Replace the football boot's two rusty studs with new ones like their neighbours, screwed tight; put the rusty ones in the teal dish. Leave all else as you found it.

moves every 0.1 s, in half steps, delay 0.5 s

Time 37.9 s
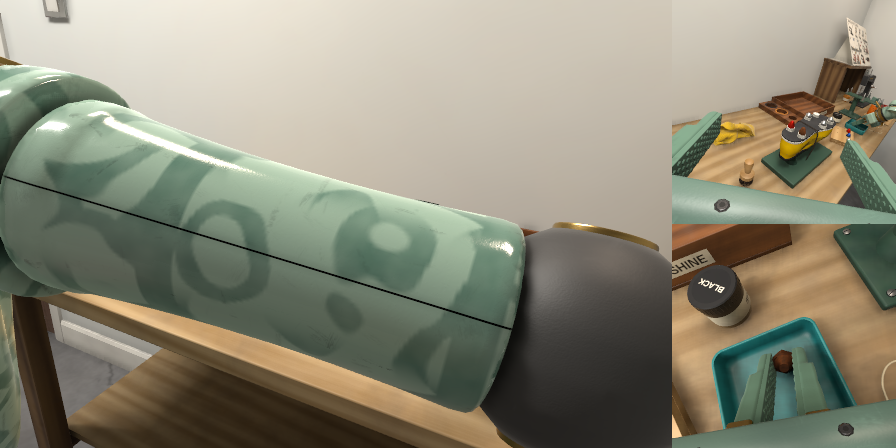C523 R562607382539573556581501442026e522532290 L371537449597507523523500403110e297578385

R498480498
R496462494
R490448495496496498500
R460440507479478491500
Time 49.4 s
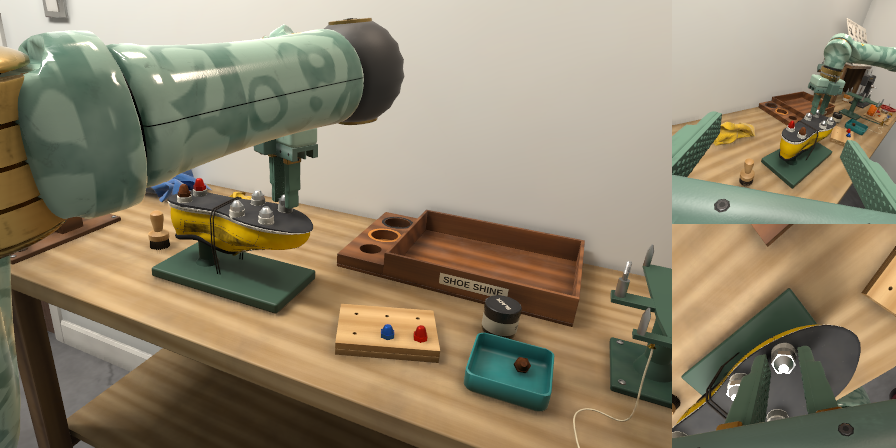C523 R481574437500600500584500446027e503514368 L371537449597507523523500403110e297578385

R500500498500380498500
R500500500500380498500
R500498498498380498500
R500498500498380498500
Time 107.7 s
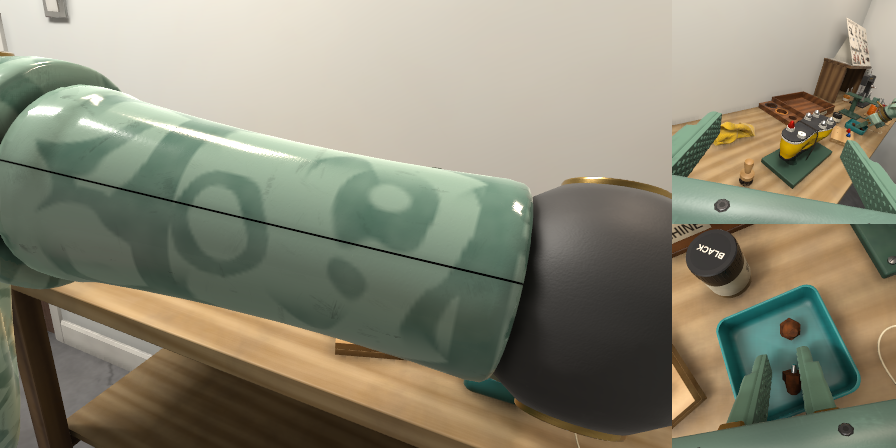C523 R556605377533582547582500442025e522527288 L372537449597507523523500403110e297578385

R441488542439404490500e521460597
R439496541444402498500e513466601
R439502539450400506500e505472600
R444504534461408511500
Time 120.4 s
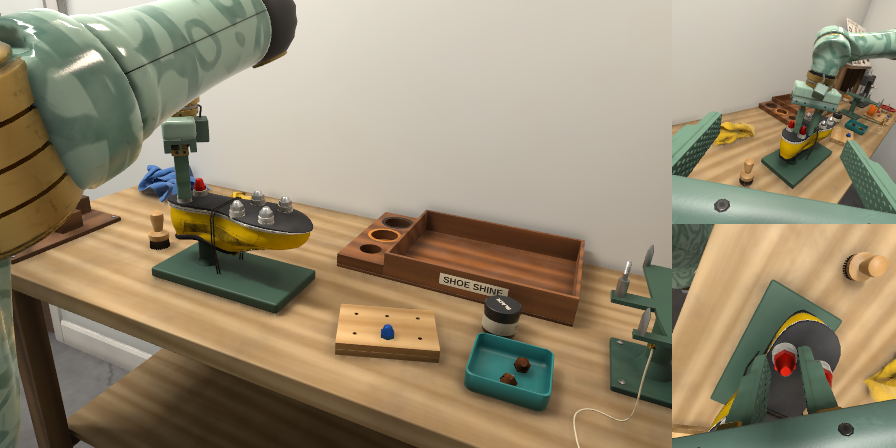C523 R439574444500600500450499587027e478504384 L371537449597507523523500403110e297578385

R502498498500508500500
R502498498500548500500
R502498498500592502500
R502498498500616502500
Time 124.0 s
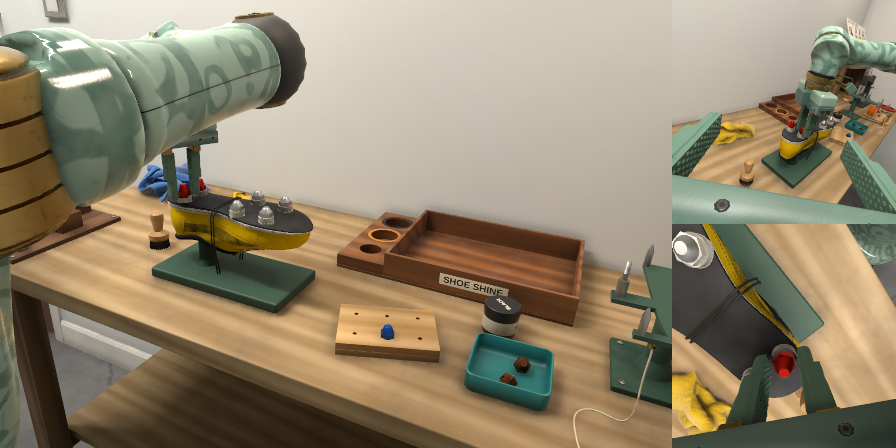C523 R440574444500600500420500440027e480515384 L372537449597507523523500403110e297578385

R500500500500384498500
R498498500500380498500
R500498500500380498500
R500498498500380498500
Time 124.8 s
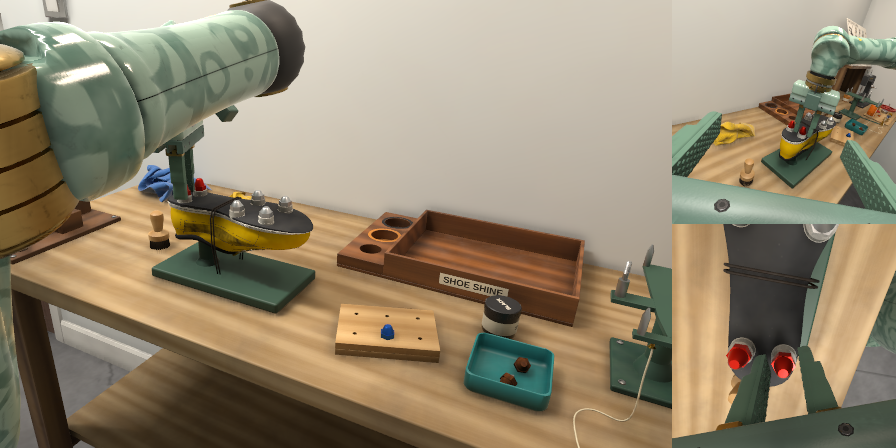C523 R440574444500600500517500401027e480511384 L371537449597507523523500403110e297578385

R500498498500380500500
R500498498500380500500
R500500500500380498500
R500500500500380498500
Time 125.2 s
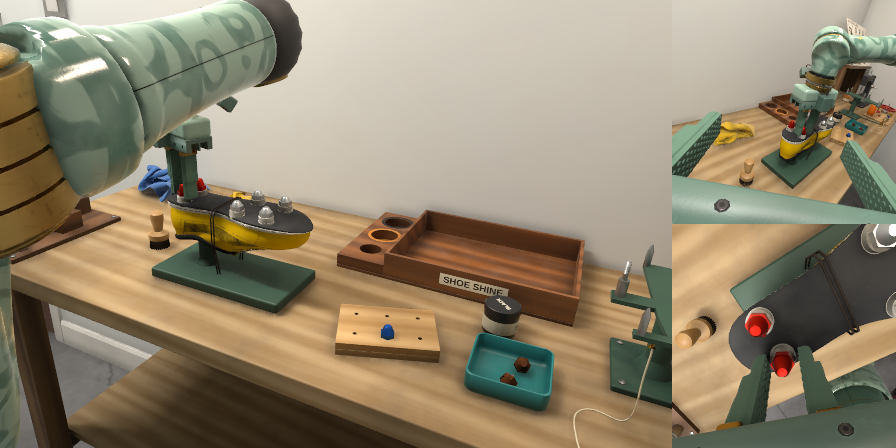C523 R439574444500600500586500450027e479508384 L371537449597507523523500403110e297578385

R498498500500382498500
R500498500502382498500
R500498498500380498500
R500498498500380498500
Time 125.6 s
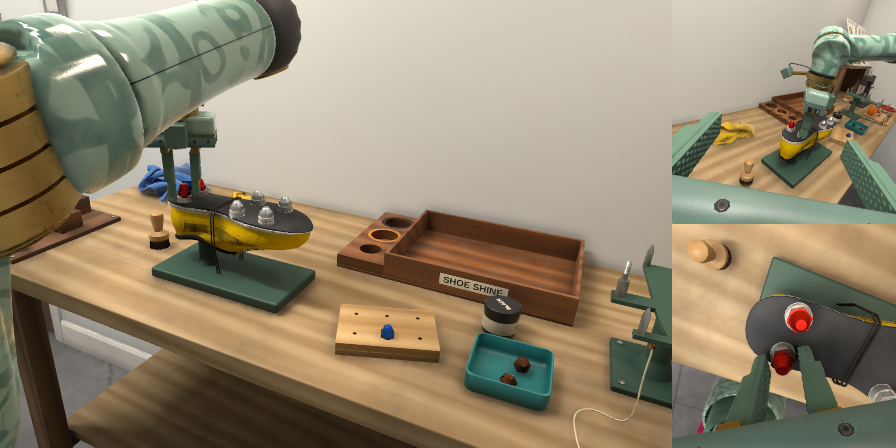C523 R440575444500600500590500544027e479507384 L371537449597507523523500403110e297578385

R500498500500380498500
R500500500500380498500
R500500498500380498500
R500500498500380498500
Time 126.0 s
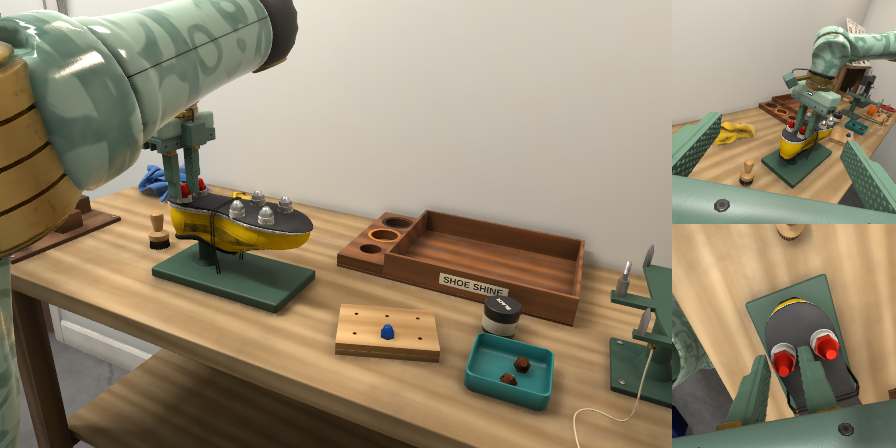C523 R440574444500600500535500594027e478505384 L371537449597507523523500403110e297578385

R500498500500380498500
R500498500500406498473
R500498500500454498500
R500500498500488500500
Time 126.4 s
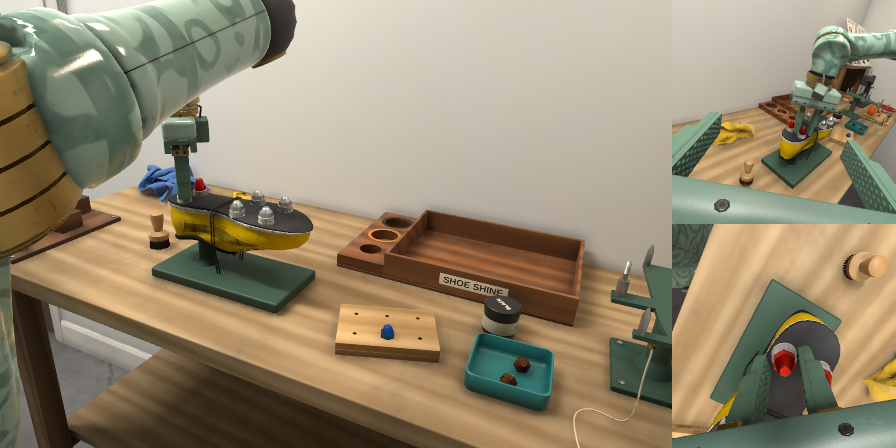C523 R439574444500600500450499587027e478504383 L371537449597507523523500403110e297578385

hold
R500500498500526500500
R500500498500574500500
R500500498500608502500
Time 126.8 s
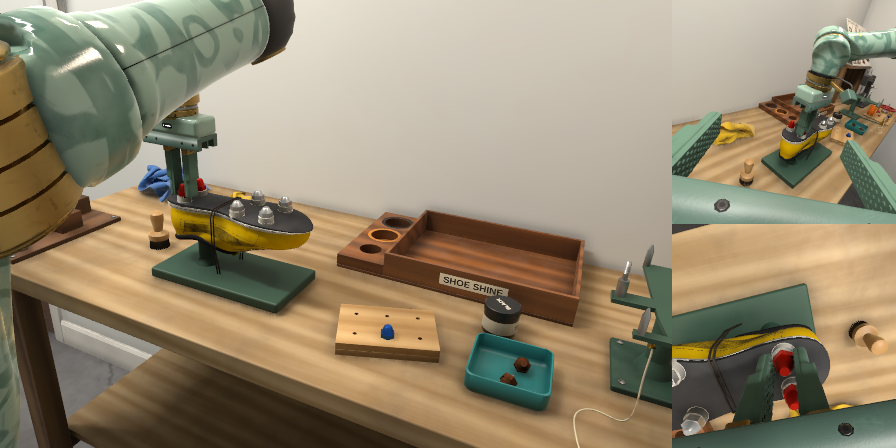C523 R439574444500600500408500540017e477503384 L371537449597507523523500403110e297578385

R500500498500618504500
R500500498500618504500
R500500498500618504500e508512499
R500500498500620502500
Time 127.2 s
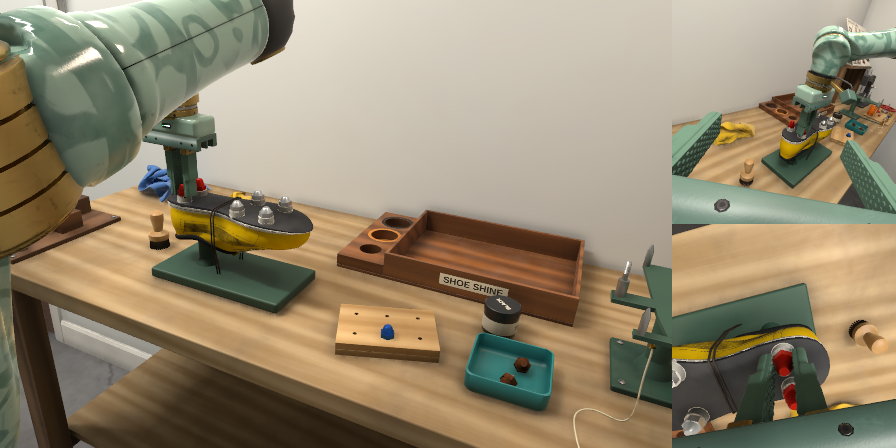C523 R439574444500600501420500560017e477503384 L371537449597507523523500403110e297578385

R500500498500620502500
R500500498500620504500
R500500498502620504500
R500500498502620502500
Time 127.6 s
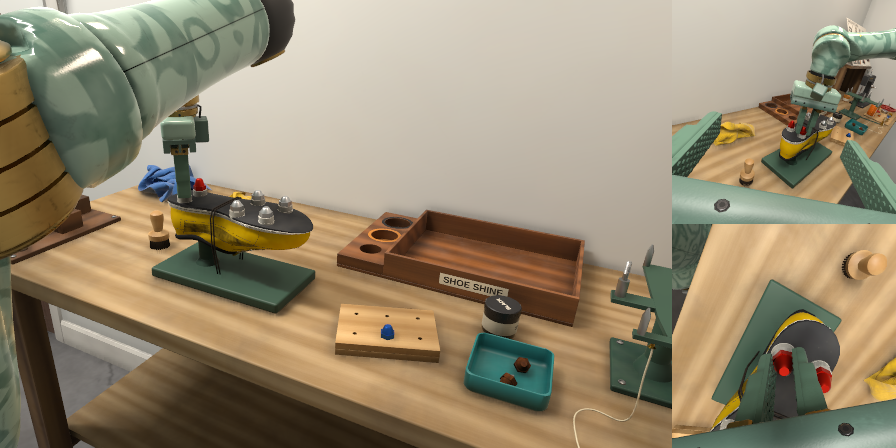C523 R439574444500600500504500600017e478505384 L371537449597507523523500403110e297578385

R502500498500620502500
R502500498500620502500
R502500498500620502500
R502500498500620502500
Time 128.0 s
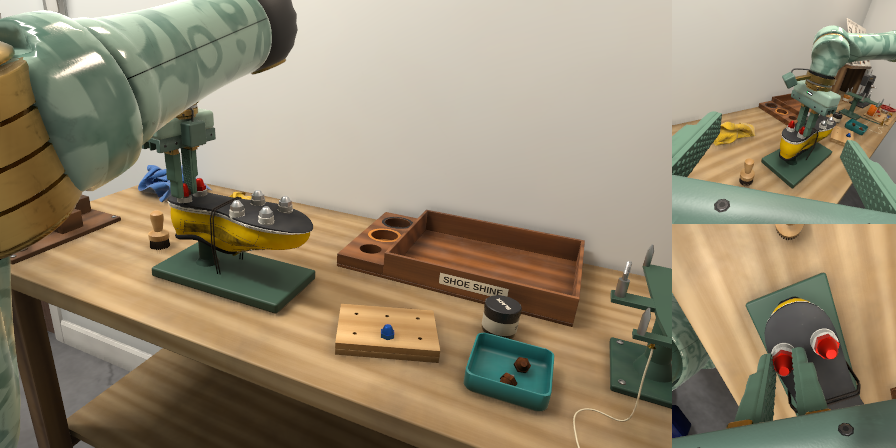C523 R439574444500600500572500569017e478506384 L371537449597507523523500403110e297578385

R502500498500618502500
R502500498500618504500
R502500498500620504500e508518499
R502500498500622502500
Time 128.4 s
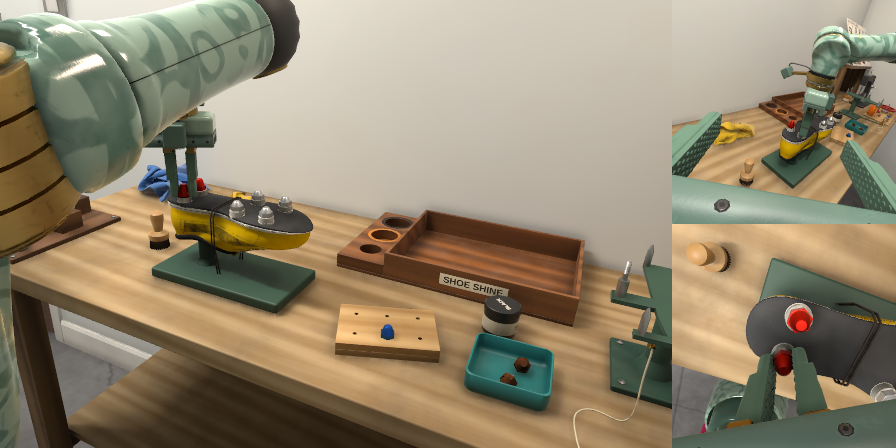C523 R439574444500600500599500489017e479507384 L371537449597507523523500403110e297578385

R502500498500620502500
R502500498500620502500
R502500498500620502500
R502500498500620502500
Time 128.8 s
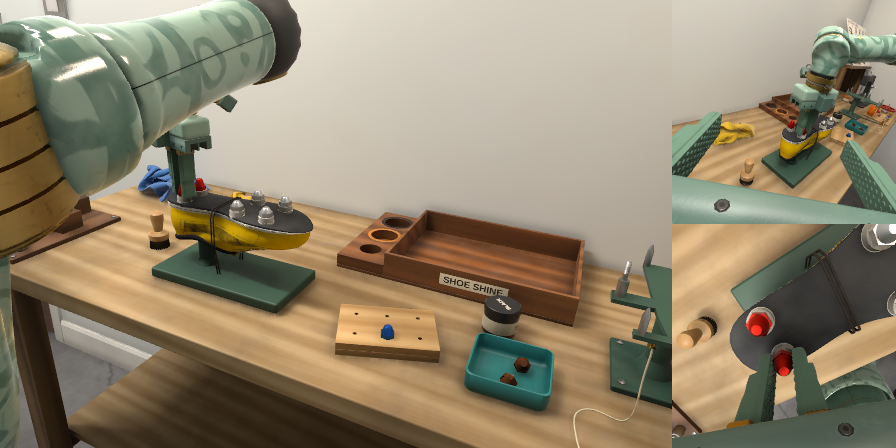C523 R439574444500600500556500417017e479509384 L371537449597507523523500403110e297578385

R502500498502620502500
R502500498502594502500
R502500498500548502500
hold
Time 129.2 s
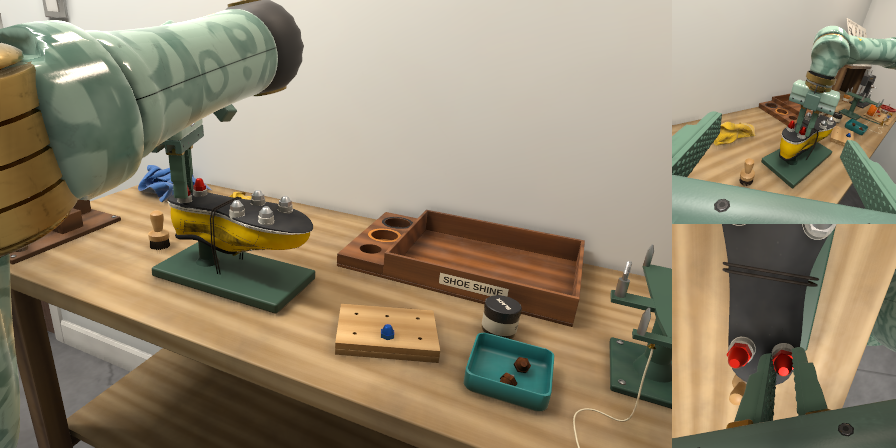C523 R439574444500600500462500408017e480512384 L371537449597507523523500403110e297578385

hold
R502500498500498500510
hold
hold
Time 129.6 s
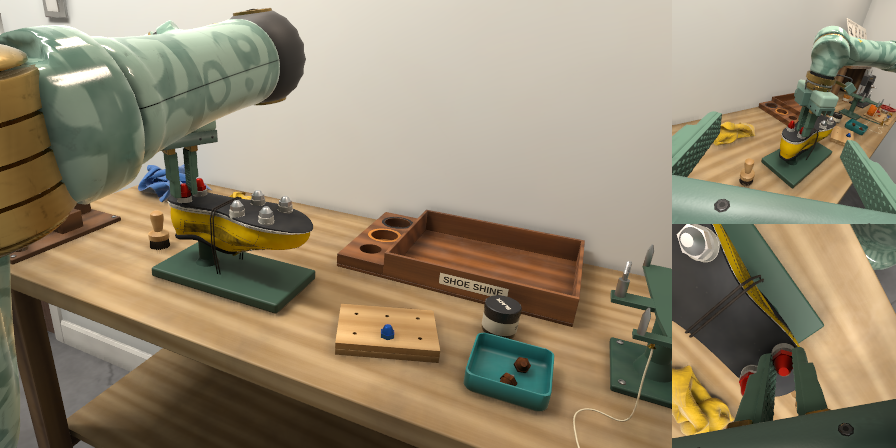C523 R439574444500600500420500440017e480514384 L371537449597507523523500403110e297578385

hold
R500500498500492500500
R500500498500452500500
R500498500500408498500
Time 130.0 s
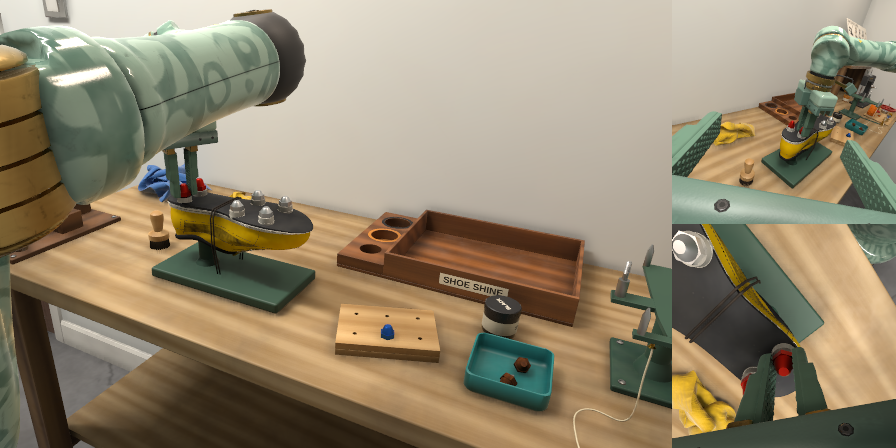C523 R439574444500600500420500440027e480514384 L371537449597507523523500403110e297578385

R500498500500384498500
R500498500500380498500
R500498500500380498500
R500498500500380498500
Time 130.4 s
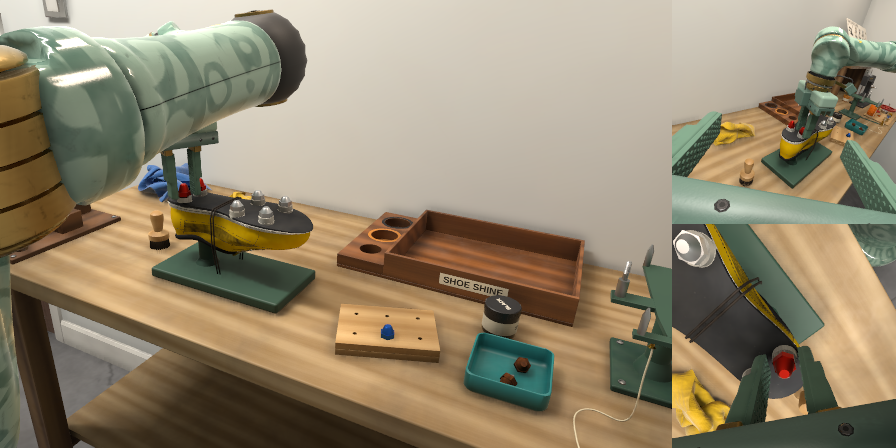C523 R440575444500600500436500423027e481514384 L371537449597507523523500403110e297578385

R500498500500382498500
R500500498500382498500
R498500498500380498500
R498498500500380498500
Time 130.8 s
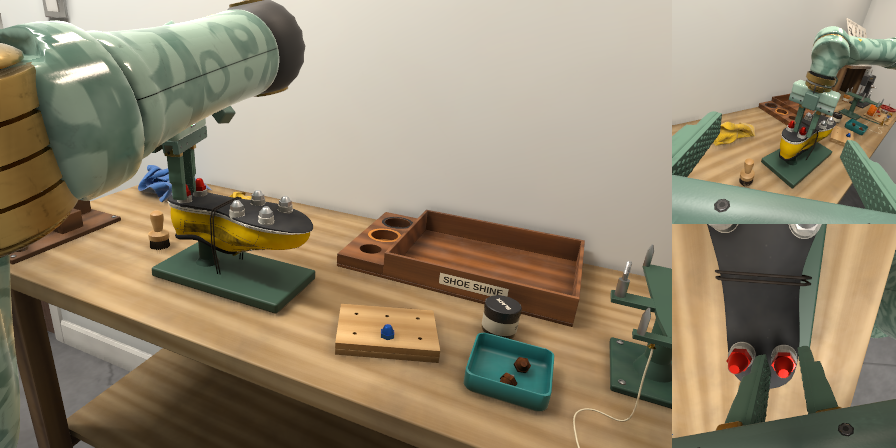C523 R440575444500600500518500402027e480511384 L371537449597507523523500403110e297578385

R500498500500380498500
R500498500500382498500
R500500498500380498500
R500498498500380498500
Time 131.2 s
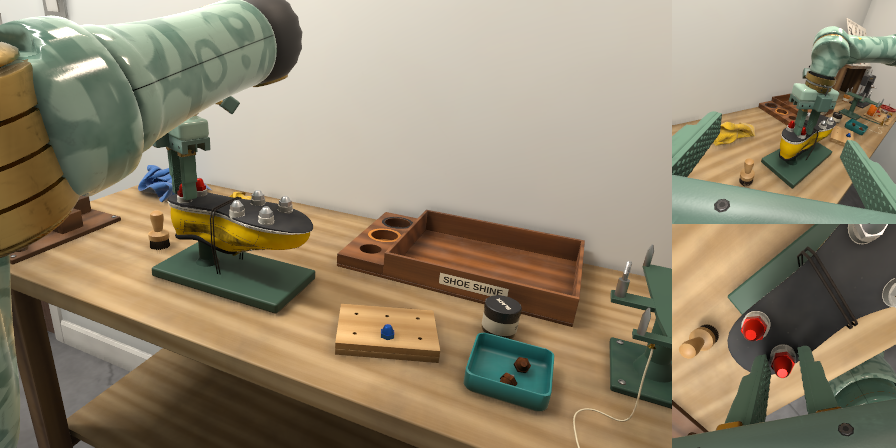C523 R439575444500600500581500441027e479508384 L371537449597507523523500403110e297578385

R500498500500380498500
R500498500500382498500
R500500500500380498500
R500500498500380498500
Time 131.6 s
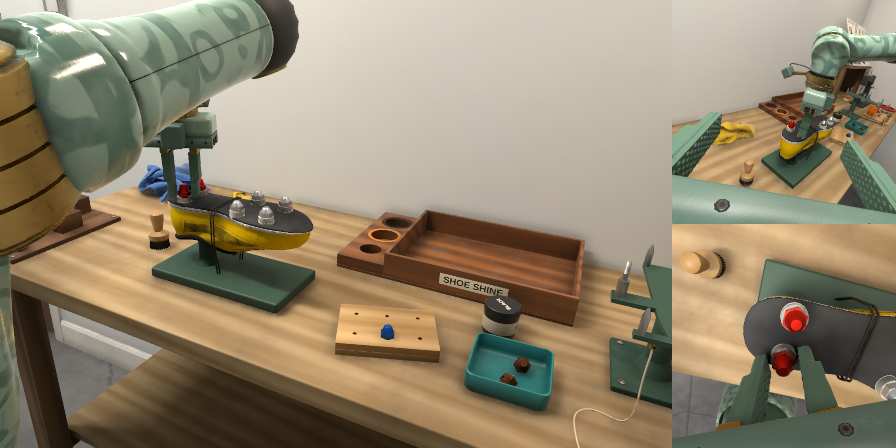C523 R439575444500600500597500523027e478507384 L371537449597507523523500403110e297578385

R500498498500380498500
R500498500500382498500
R500498500500382498500
R500500500500382498500
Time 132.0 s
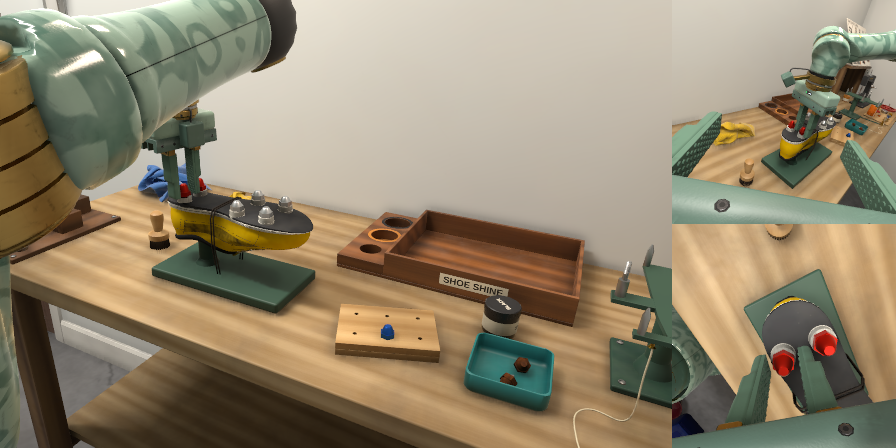C523 R439575444500600500534500594027e478505384 L371537449597507523523500403110e297578385

R500500498498380498500
R500500498498388498473
R500498500500428498500
R500498500
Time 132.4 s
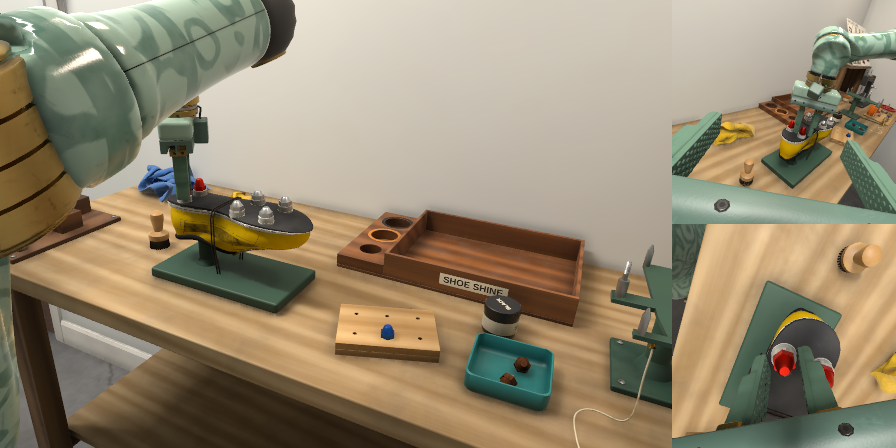C523 R439574444500600501460499592027e478504384 L371537449597507523523500403110e297578385

hold
R500498500500508500500
R500498500500548500500
R500498500500592502500
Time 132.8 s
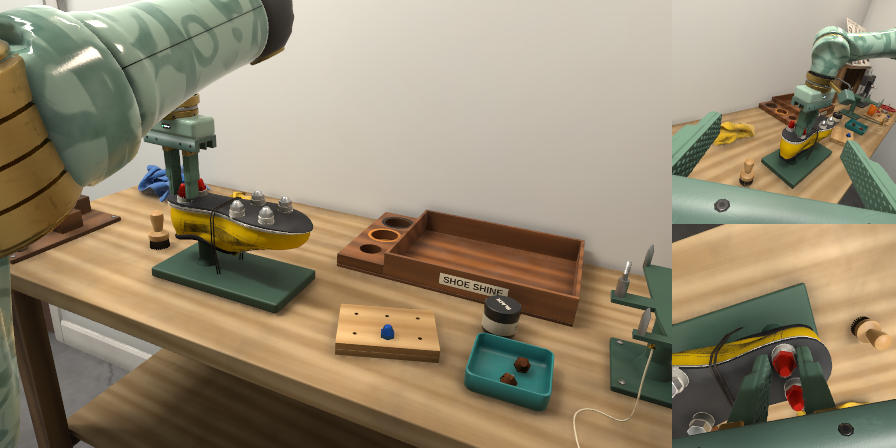C523 R439575444500600500408500539017e477503384 L371537449597507523523500403110e297578385

R500498500500616502500
R500498500500620502500e508510497
R500498500502620502500
R500498500502620504500
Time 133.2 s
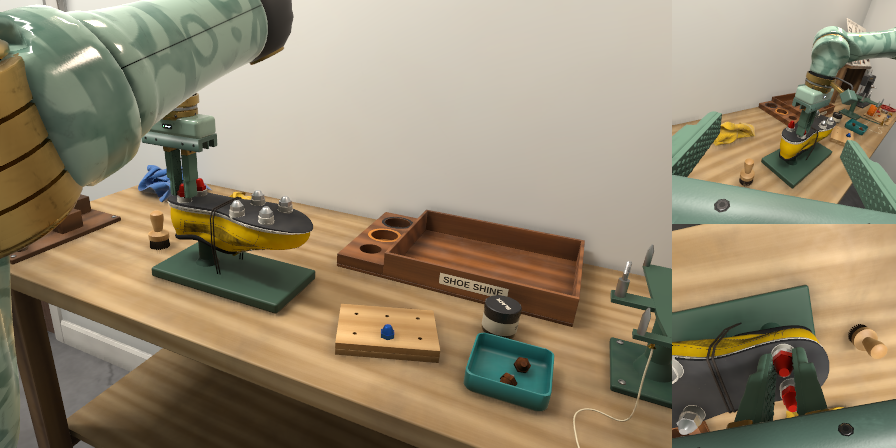C523 R439575444500600500414500551017e477504384 L371537449597507523523500403110e297578385

R500498500502620504500
R500498500502618502500
R500498500502618502500
R500498500502620502500
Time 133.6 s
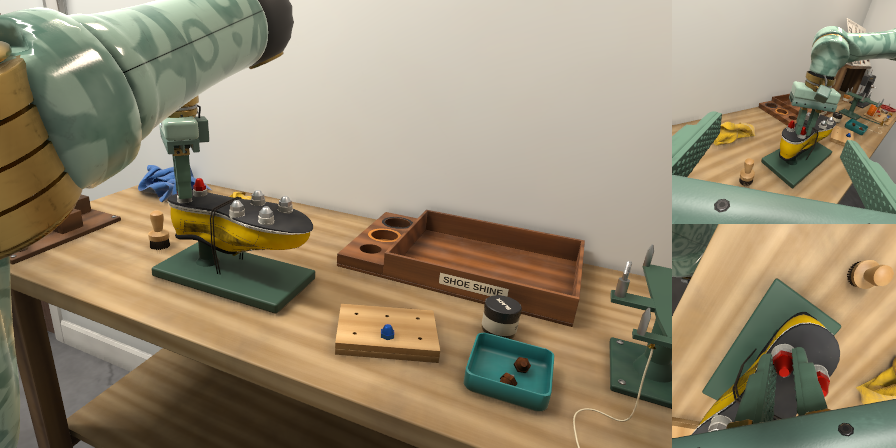C523 R439575444501600500483500598017e477505384 L371537449597507523523500403110e297578385

R500498500502620504500
R500498498502620504500
R500498498500620502500
R500498498500620502500
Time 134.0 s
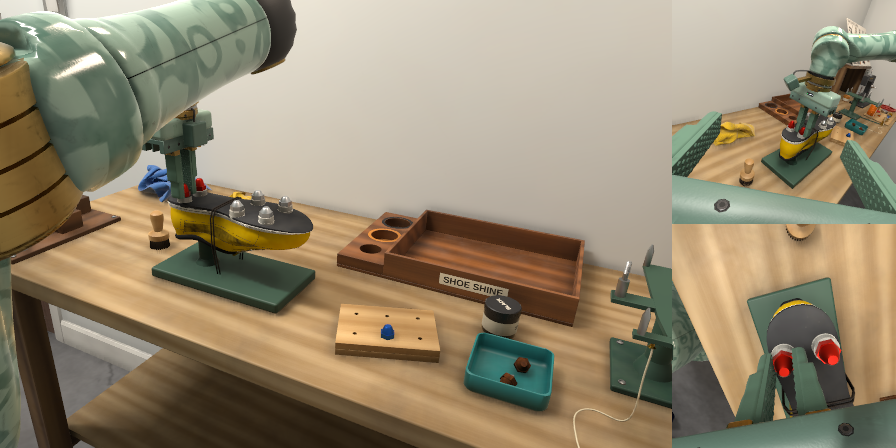C523 R439575444500600500572500569017e478506384 L371537449597507523523500403110e297578385

R500498498500620502500
R500498498500620504500
R500500498500620504500
R500500498500620504500
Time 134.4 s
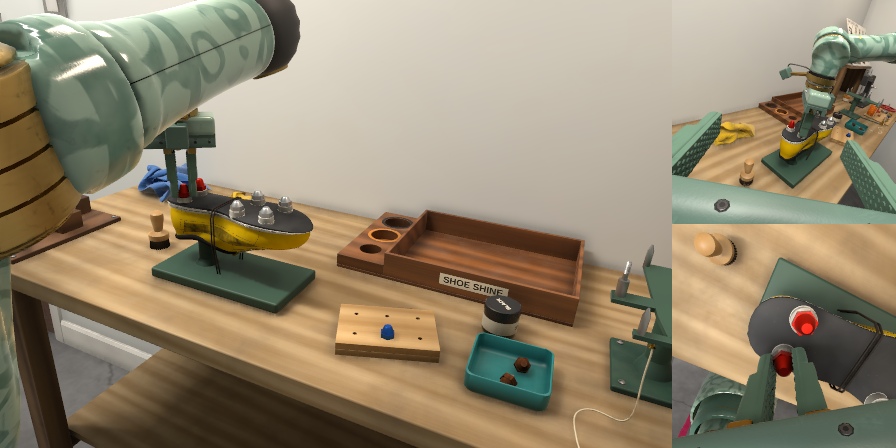C523 R439575444500600500600500500017e479507384 L371537449597507523523500403110e297578385

R500500498500620502500e506520500
R500500498500620504500
R500500498500620504500
R500500498500620502500
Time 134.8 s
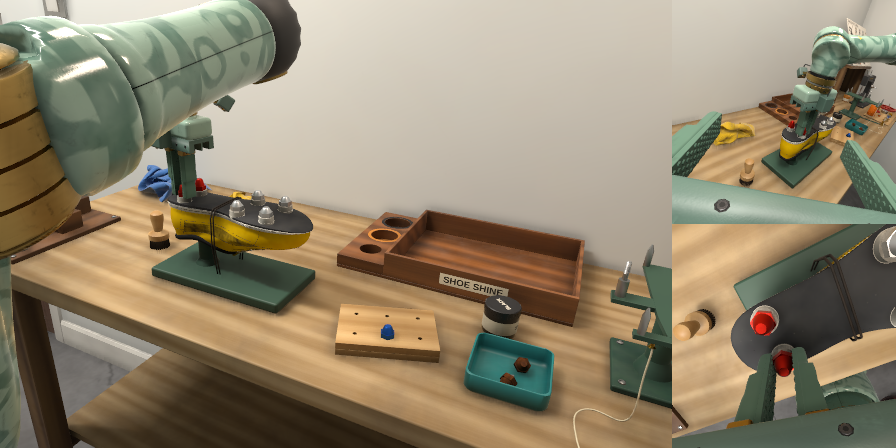C523 R439575444500600500556500417017e479509384 L371537449597507523523500403110e297578385

R502500498500618502500
R502500498502610502500
R502500498502572502500
R500500498500528502500
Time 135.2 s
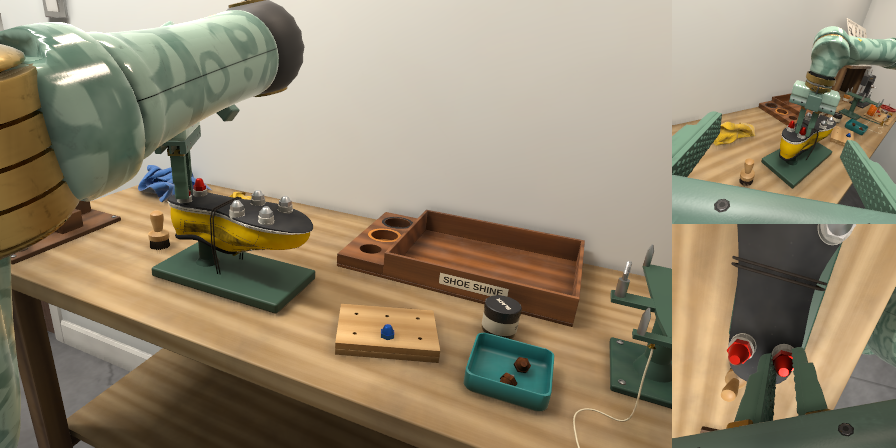C523 R439575444500600500472500404017e480512384 L371537449597507523523500403110e297578385

hold
hold
R502500498500500500510
hold
